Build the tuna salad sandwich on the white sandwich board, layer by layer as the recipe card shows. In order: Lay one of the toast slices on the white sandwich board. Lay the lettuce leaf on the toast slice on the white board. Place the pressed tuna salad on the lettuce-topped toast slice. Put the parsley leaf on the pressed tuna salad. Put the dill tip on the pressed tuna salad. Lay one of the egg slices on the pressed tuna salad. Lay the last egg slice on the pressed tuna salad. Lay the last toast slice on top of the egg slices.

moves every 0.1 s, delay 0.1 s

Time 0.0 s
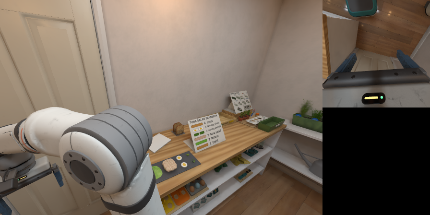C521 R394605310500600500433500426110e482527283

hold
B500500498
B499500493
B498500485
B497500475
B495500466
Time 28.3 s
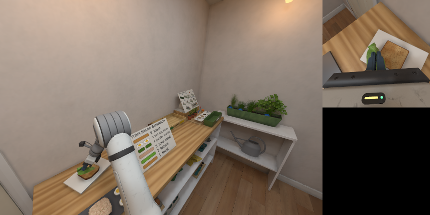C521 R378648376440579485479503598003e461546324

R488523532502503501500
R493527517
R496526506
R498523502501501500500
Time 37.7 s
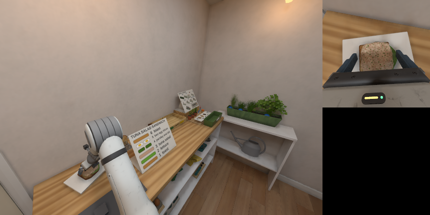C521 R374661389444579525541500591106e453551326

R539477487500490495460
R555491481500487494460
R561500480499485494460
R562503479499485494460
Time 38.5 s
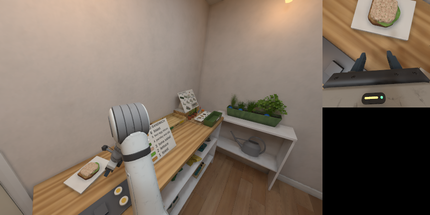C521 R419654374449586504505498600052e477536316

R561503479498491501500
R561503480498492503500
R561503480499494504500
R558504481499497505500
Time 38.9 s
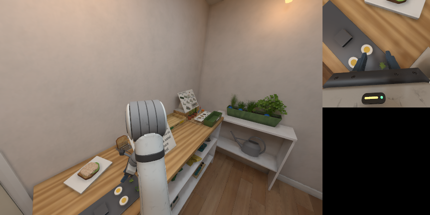C521 R443655366446584496493500600050e490533313

R548512482499499506500
R535521486500500506500
R516525492
R500522496
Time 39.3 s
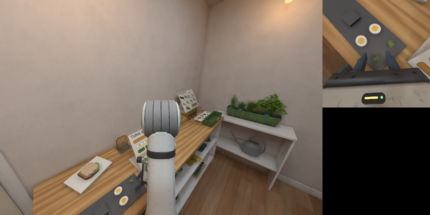C521 R464662358438579495491500600050e499533315

R496513499
R499505500
hold
hold
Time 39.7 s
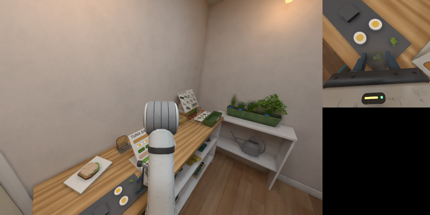C521 R463667358439579495491500600050e499536321

R497503501
R495507502500500500497
R496509502500500500508
R498509501
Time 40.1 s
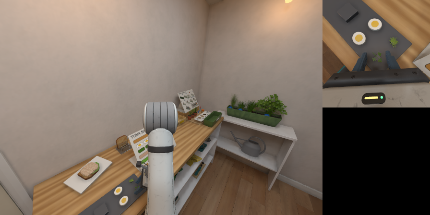C521 R462669358439579494491500600050e499537323

R500505500500501500497
hold
R500500500500500500500
R500500500500500500497
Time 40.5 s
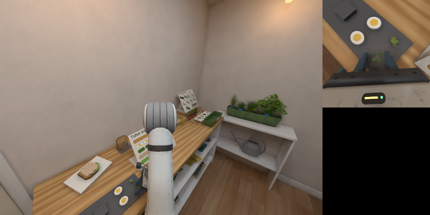C521 R462670358439579495492500600045e498538326

hold
R500500500500500500497
hold
R500500500500500500497
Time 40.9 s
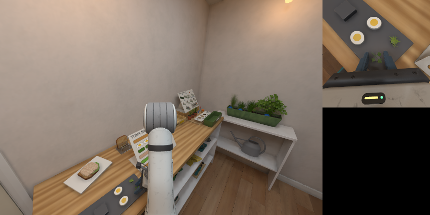C521 R462671358439579495492500600039e498538326

hold
R501499500500500500497
hold
R500500500500500500497
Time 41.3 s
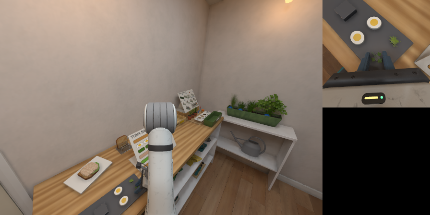C521 R462670358439579495492500600033e498538326

hold
R500500500500500500497
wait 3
R499492500
R498482500
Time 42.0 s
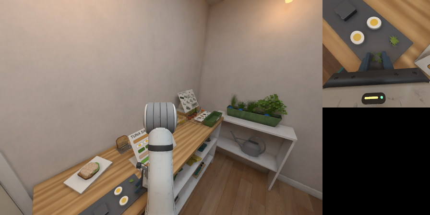C521 R462670358439579495492500600030e499538326

R491471502500498500500
R480466505499496500500
R464474510499494499500
R451486514499493498500
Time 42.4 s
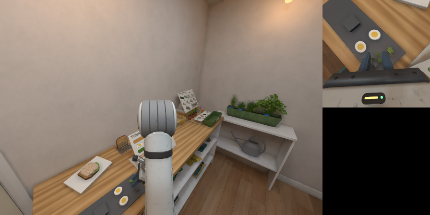C521 R458659359439579493489500599030e497533316

R445493516499493498500
R444495516500495499500
R444495517500497500500
R444496517500497500500
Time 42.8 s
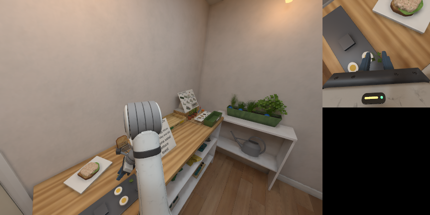C521 R432654367443581486479502598030e487535318

R443497518
R443496517
R443495517501501501500
R443496518501502501500
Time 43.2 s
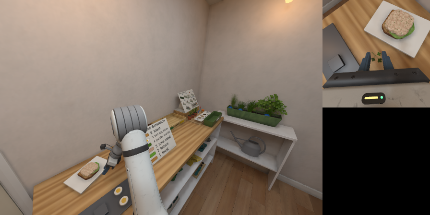C521 R407652374444581485477502597030e475540323

R443496518501502501500
R443497518500503502500
R444499518500504503500
R449504517501504503500
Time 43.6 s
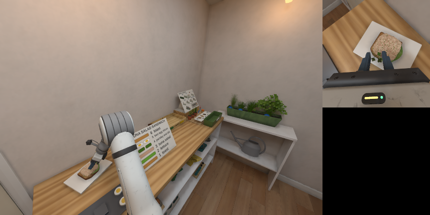C521 R383651382442581487480502598030e463547328

R462515512501503503500
R477525507
R490525504
R497520501
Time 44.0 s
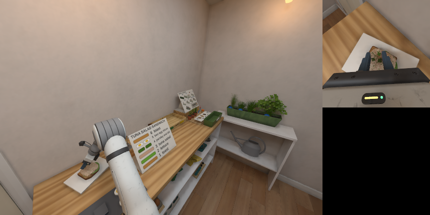C521 R368658386440579489483501599030e453557333

R499511500
R500504500500501500511
hold
hold
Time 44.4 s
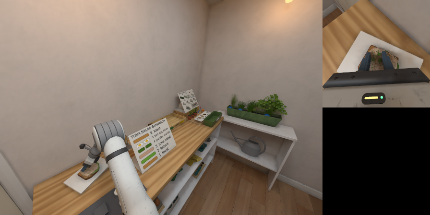C521 R368662386439579490484500599033e451560335

hold
hold
hold
R501490500
R503479499500500500509
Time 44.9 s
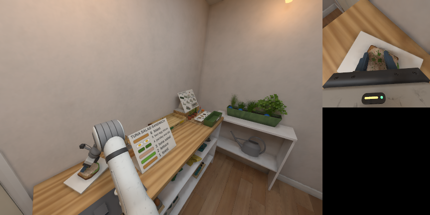C521 R368662386439579490484500599041e451559335

R516470497
R531470494499501500500
R547482491499502500500
R558497488498502499500
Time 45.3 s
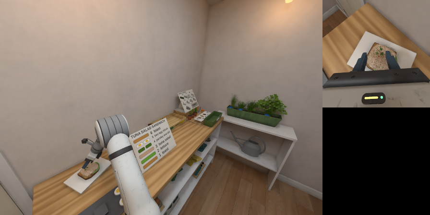C521 R375651385439579490485501599050e458552330

R563504488498504499500
R564506488499505499500
R564506488500505500500
R563507488500506500500
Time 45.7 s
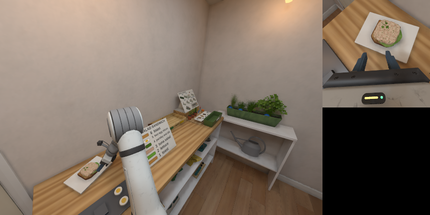C521 R404651379439579493491502600050e471542325

R563507488500508500500
R564507488500509499500
R564506489500510499500
R562508490501510499500
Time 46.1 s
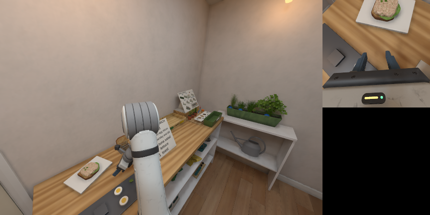C521 R432654374438579501504502600050e485536319

R552516492501510500500
R539524494501510500500
R519527498501506499500
R502523501
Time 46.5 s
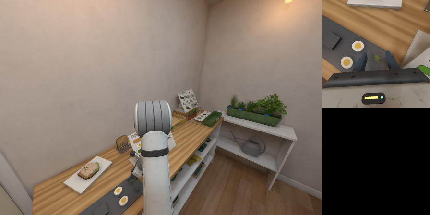C521 R451660371438578510517501599050e493534318

R496514501
R498505501500501499500
hold
hold
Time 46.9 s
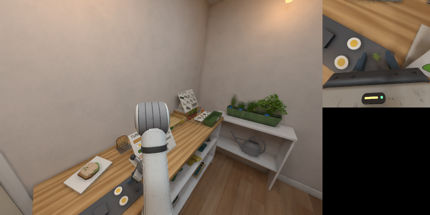C521 R451667371440579512519500598050e492537323

hold
hold
R497503500
R495506501500500500497
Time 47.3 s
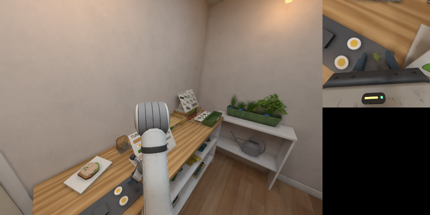C521 R451667371440579512519500598050e492537323

R496509502500500500508
R498509501
R500505500500500500497
hold
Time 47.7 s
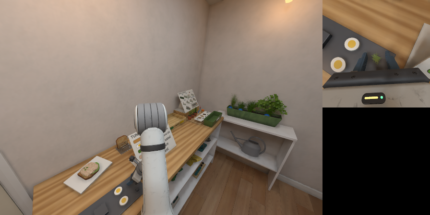C521 R449670371440579512519500598048e491539327

hold
R500500500
R500500500500500500497
hold
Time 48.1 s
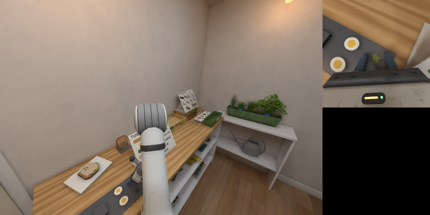C521 R450670371440579512519500598041e491539327

R500500500500500500497
hold
R500500500500500500497
hold
